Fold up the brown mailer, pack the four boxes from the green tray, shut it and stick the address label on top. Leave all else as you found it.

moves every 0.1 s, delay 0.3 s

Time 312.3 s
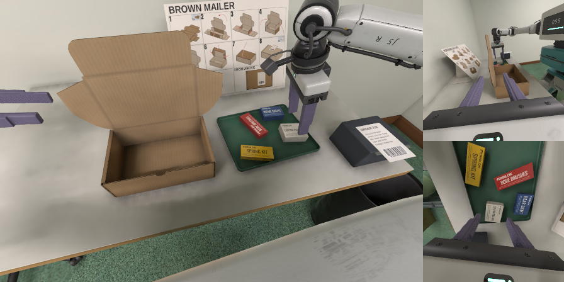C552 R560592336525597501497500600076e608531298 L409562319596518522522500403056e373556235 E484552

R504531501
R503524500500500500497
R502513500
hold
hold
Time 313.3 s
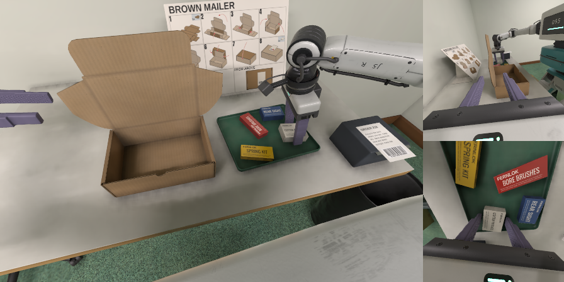C552 R562604337526597501496500600069e609535297 L409562319596518522522500403056e373556235 E484552

hold
R500500500500500500497
hold
R500500500500500500497
hold
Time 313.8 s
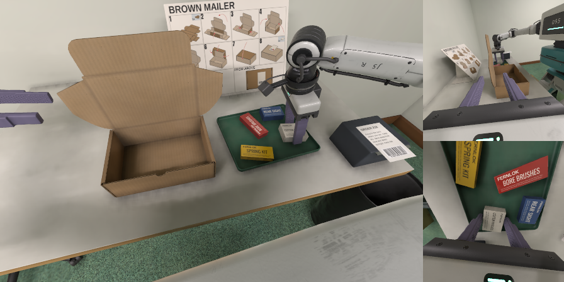C552 R562604337526597501495500600060e609535297 L409562319596518522522500403056e373556235 E484552

R500500500500500500497
hold
R500499500500500500497
hold
R499497500
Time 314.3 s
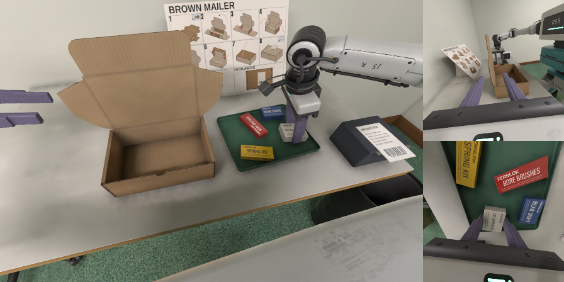C552 R562604337526597501495500600055e609535297 L409562319596518522522500403056e373556235 E484552

R497483500
R493468499500498500500
R488467496500492500500
R484474493500486500500
R481482491500481500500
R478487489500477500500
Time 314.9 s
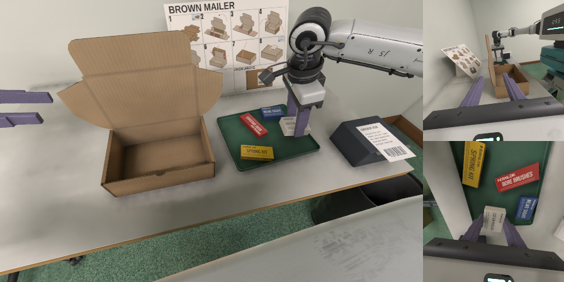C552 R559595336525597502493500600055e608533298 L409562319596518522522500403056e373556235 E484552

R477489489500475500500e492490505
R476489489500474500500e492490505
R476489488500474500500
R475489488499475500500
R473490489499476500500
